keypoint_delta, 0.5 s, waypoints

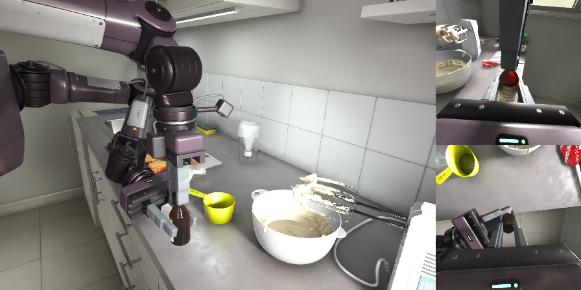R -66 235 410, 0 100 -1, 52 0 -85, 21. L -63 296 408, 70 26 -67, -69 0 -72, 35. Camera 410, 0 33 94, 100 -1 0

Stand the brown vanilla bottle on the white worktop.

R501500500487500523512500476 L498499498512500510498500498
